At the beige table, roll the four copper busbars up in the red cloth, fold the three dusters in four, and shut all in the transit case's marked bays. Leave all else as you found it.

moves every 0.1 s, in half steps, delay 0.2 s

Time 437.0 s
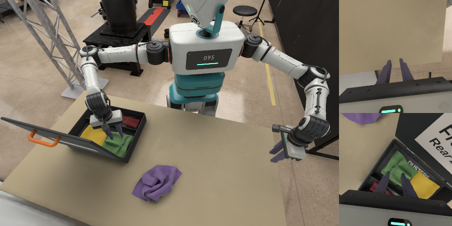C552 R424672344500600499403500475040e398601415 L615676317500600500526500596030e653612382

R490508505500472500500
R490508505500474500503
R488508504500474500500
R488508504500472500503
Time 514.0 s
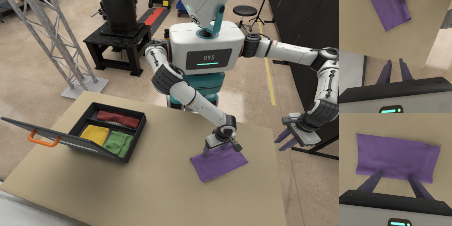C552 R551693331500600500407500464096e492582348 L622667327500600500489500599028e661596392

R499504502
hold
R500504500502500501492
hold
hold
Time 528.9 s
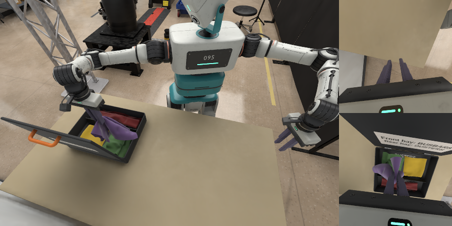C552 R411642346501600500404501527009e399605413 L622667327500600500489500599028e661596392

R418504520e499500521
R418506520e499498521
R416510522e499500516
R416514522e500502512
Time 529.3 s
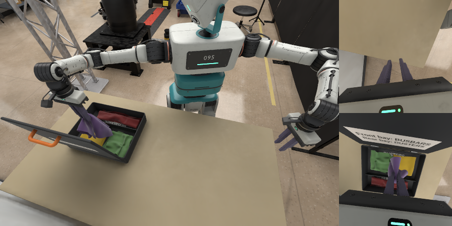C552 R393643351501600500404501527009e398607419 L622667327500600500489500599028e661596392

R420516520e500502507
R431522517e499502504
R442528515e499502504
R455536511e501508506
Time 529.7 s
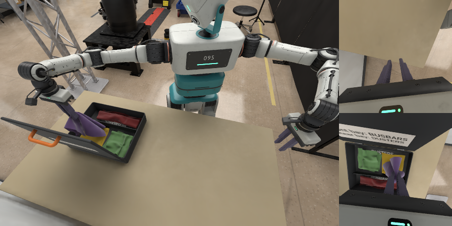C552 R375646356501600500404501527009e398607422 L622667327500600500489500599028e661596392

R470540506
R482534502
R491522503
R496510502
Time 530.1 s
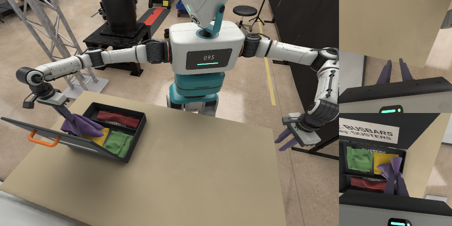C552 R367654359501600500404501527009e398609423 L622667327500600500489500599028e661596392

hold
hold
hold
hold
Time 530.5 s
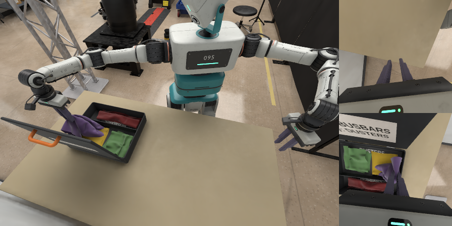C552 R366656359500600500404500526009e398609424 L622667327500600500489500599028e661596392

hold
hold
hold
hold
hold
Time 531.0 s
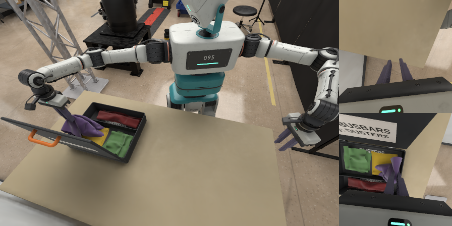C552 R366656359500600500404500527009e398609424 L622667327500600500489500599028e661596392

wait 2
Re501510496
Re501518491
Re501516491
R500500500e502518489
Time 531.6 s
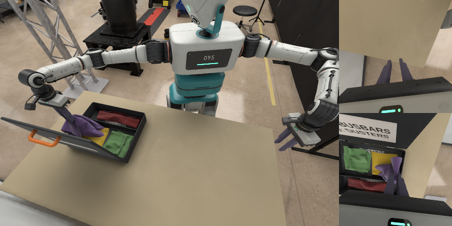C552 R366656359500600500404500527009e399610424 L622668327500600500489500599028e661596392

Re502518489
Re502516489
Re503520488
Re503518488
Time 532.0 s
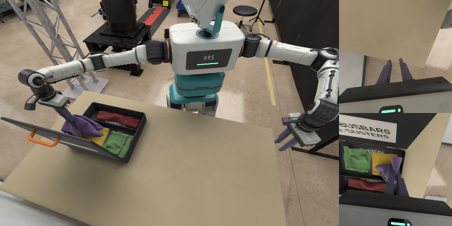C552 R366656359500600500404500527009e399614422 L622667327500600500489500599028e661596392

Re504516491
hold
hold
hold
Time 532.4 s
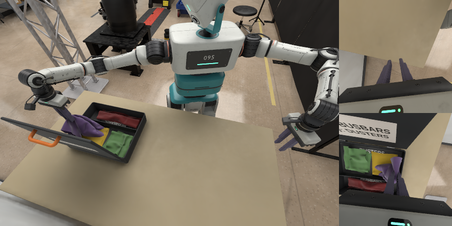C552 R366656359500600500404500527009e400618419 L622667327500600500489500599028e661596392

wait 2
R503494499
R508486498497500501500
R515474495493500503500e498496513
R522464495491502503500e496486521
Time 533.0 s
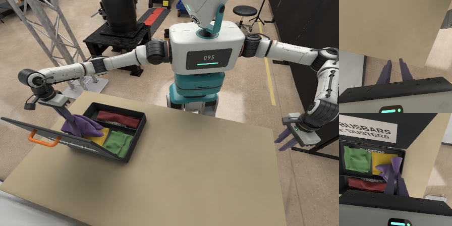C552 R366655359500600499404500527009e400618419 L622667327500600500489500599028e661596392

R529450495489500502500e496480524
R533440493486500503500e496476521
R537434491485500505500e497480522 L500500500501500503500
R540430490482500505500e499484521
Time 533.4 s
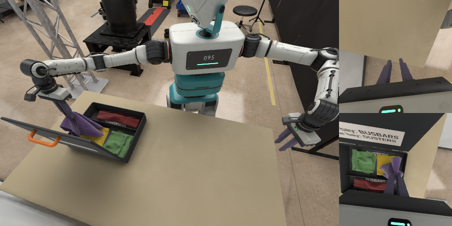C552 R371648358498600493404500527009e399616423 L622667327500600500489500599028e661596392

R540422490480502506500e498478518 L500498500499500502500
R538420489478504505500e498480513 L498498499499500502500
R538424489479502503500e499484509 L498498499499500504500
R541434489480502501500e499486509 L498500499499500504500
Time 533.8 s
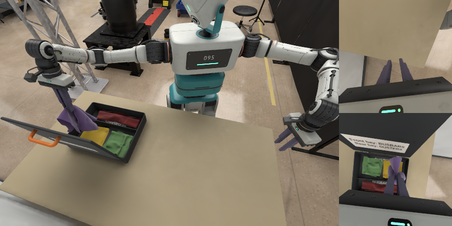C552 R380630356492597477404499528009e399611428 L622667327499600500489500599028e661596392

R546456487484504502500e499488504 L500500500499500504500
R549476487490504501500e499490504 L499498502499500504503
R556488484491502499500e500486507 L498498499498500506500
R561494483493502500500e500482512 L498498499500500507500
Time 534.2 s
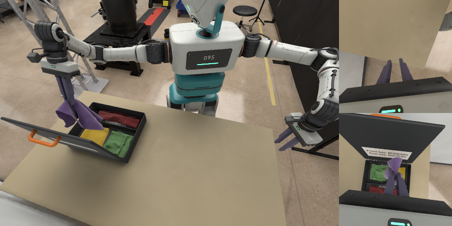C552 R390617353489593464405501531009e399608430 L622667327495600499489500599028e661596393

R567494482493504500500e499480502 L498496499500500507500
R573496481494504498500e498480496 L497498501499500509500
R578498479495504497500 L496498499499500509500
R579498478495504497500 L497496498499500509500
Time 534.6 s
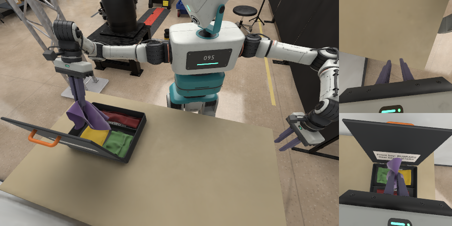C552 R404616349488591459406502533009e399605431 L621666327490599499489500599031e662597394

R582498477497504498500 L496496499498500511500
R582498477497504498500 L497496501498500511503
R581496479497504498500 L498496499500500512500
R581498479497504498500 L497496498498500513500
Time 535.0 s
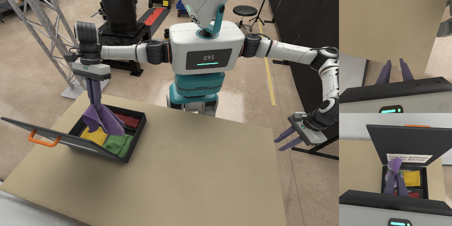C552 R422615344487589457407504536009e398601424 L620666327482598498489500599031e664598396

R579500478498506496500 L496496499498500513500
R576500478498506496500 L496494499498500513500
R573506481499508494500 L494494498497500515500
R570514481499510494500 L494494498499500516504
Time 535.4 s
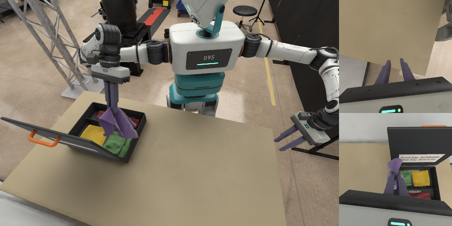C552 R440615339487589455409507540009e399598409 L620665327473596497489500599034e665599399

R567526482500510493500 L491490499498500518500
R567538482503512492500 L489488498497500522500
R566544483504514491500e526494445 L489488498496500524500
R566544483504516491500 L488488497496500524503
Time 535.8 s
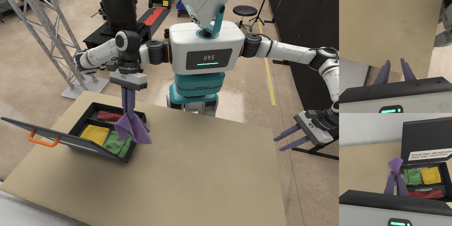C552 R455619334487589456412511547009e404596393 L618663327460592496489500599038e666600401

R566536483505516489500 L487490498497500522500
R570530481510516488500e536484445 L488490497497500522500
R568526480515518488500e541470448 L488490497497500522500
R568522480518520488500e547476447 L487490498497500522503
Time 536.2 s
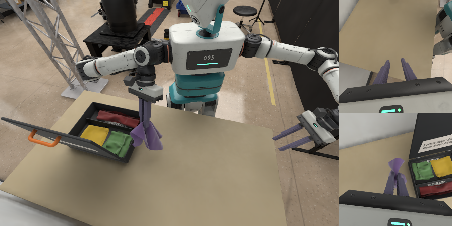C552 R470628331489592462420515558009e410595380 L615660326445583494489500599041e667603404

R569520483520520487500e549476451 L487490498497500522500
R569514483519520486500e550476456 L487488498499500521500
R567506482515522488500e556484455 L487490498499500521500
R566500483513522492500e556486458 L485490497497500519500
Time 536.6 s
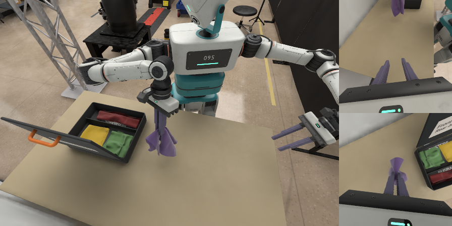C552 R485633326493597477431512572009e421589368 L612658325432573492489500599044e668605405

R566494486512524493500e555472467 L485490497498500518500
R565486485510526492500e556468472 L485490497498500518504
R564478482510526492500e558474473 L485490497498500518500
R564472482509526494500e561476476 L483490496499500516500
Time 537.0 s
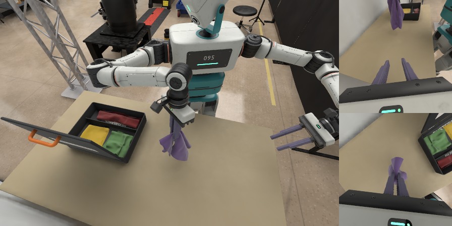C552 R500632322496599488447508584009e434584359 L609656325422562492489500599044e668607405

R563466484508526495500e563464484 L483490496499500516500
R562460486508526495500e564460489 L483490496497500515500
R562454486505528496500e567460493 L483490496497500515500
R558452485504528498500e567454501 L483492496498500513500
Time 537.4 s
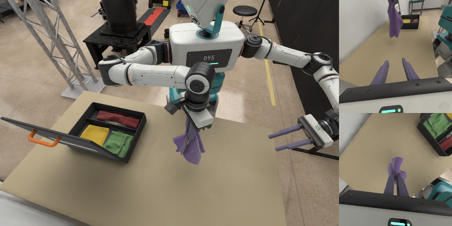C552 R514626318498600496465503594009e448577353 L605654324415551491489499599048e667609405

R549456487504524498500e559458505 L485494497500500512500
R540462490502518497500e548466507 L489494498499500509500
R526472493501512498500e535474509 L492496497498500506500
R515482495498508499500e520482506
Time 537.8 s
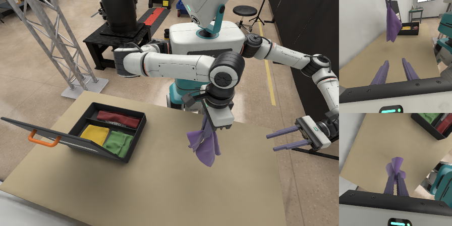C552 R526616315500600501484499599009e463568353 L602652323410543491489499599048e667611404

R507492497498504499500e507490504 L497498501
hold
R500500500 L500500500
hold
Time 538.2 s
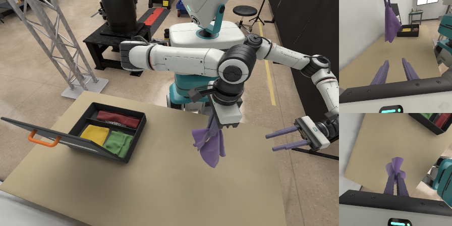C552 R529612315500600500490500599009e468564354 L601651323409541490489500599048e667612404

hold
hold
hold
hold
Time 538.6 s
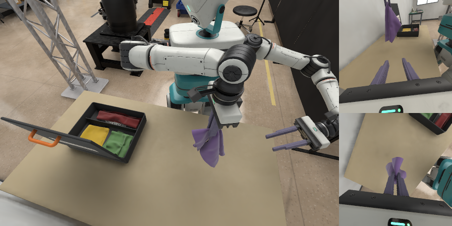C552 R529612315501600500490500599009e468564354 L601651323409541490489500599048e667612404

hold
hold
hold
hold
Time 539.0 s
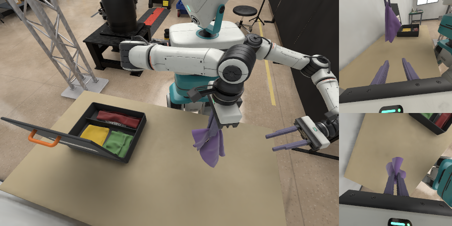C552 R529612315501600500490500599009e468564354 L601651323409541490489500599048e667612404

hold
hold
hold
hold
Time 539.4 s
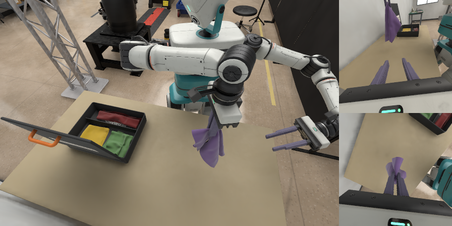C552 R529613315501600500490500599009e468564354 L601651323409541490489500599048e667612404

hold
R500498500500498500500 L500500500500500500503
R500498500500496500500 L497500501501498503500
R500498500500490500500 L496498499
R502496501500486500500 L493498500499500502505
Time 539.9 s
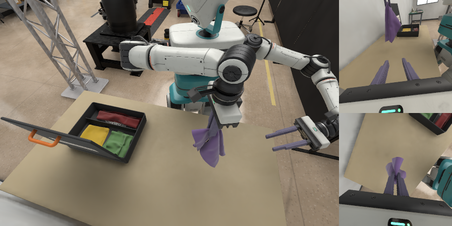C552 R529612315501600500489500599009e468564354 L601651323409541490489500599048e667612404

R502494501500482500500 L490498501501500503500
R502494501500478500500 L488500500499498504500
R502494501500476500500 L488500500499498504500e500514507
R502492501500476500500 L487498501499498504503e500516507
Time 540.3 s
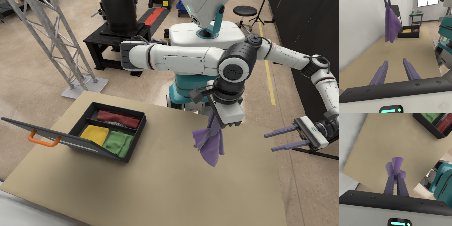C552 R529611315501600500479500598009e468564354 L600651323409539490488499599053e667612404

R502492501500476500500 L487498501499498504500e500512507
R502492501500476500500 L488498500499498504500e499510504
R502492501500474500495 L488498500499498504500e499510504
R502492501500474500500 L487498501499498504503e500510507
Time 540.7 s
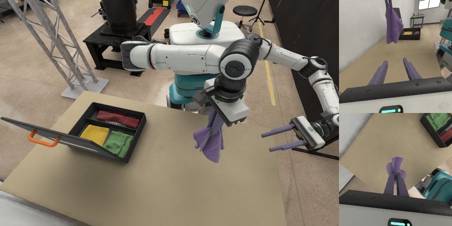C552 R530610315501600500463500593009e469564354 L597651323408537488487499599056e667615406

R502492501500476500500e507492504 L487498501499496504500e500510507
R502492501500476500500e506484509 L487498498499496504500e500510507
R503490502500476500500 L487498501499498504500e499510504
R503492502500476500500 L487498501499498504503e499510504
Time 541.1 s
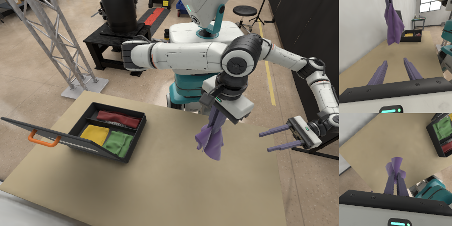C552 R530608315500600501444500583007e470563354 L594650323407533486485499599059e667617407

R503492499500476500500 L486498500499498504500e498512506
R502492501500476500500 L487500501498498503500e498512506
R502492501500476500500 L487500501498496503500e500510507
R502492501500476500500e507494504 L488498500499496504500e500510507
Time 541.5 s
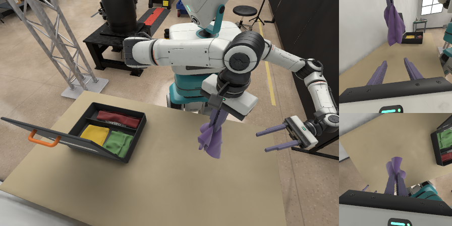C552 R531606315500600501429500571007e471562355 L591650324406530484483499599062e667620408

R502490501500476500500e506492506 L488498500499496504500e498512506
R502490501500476500500e505494503 L486500500499498504503e498512506
R502492501500476500500e506490506 L486500500499498504500e498510506
R503492499500476500500e506486509 L486498500498496503504e500510507
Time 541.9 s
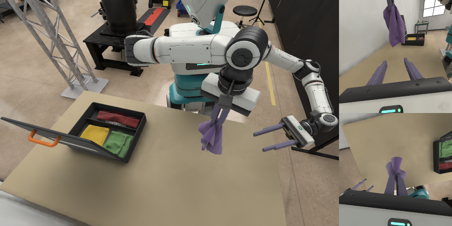C552 R531605316500600501419500558007e472561356 L589649324406527481481500598062e666622410

R504490501500474500500 L487498501498496503500e499512509
R502490501500474500500 L487500501499496504505e499512509
R502490501500476500500 L487500501e498512506
R502490501500476500500 L486498500499496504500e498510506
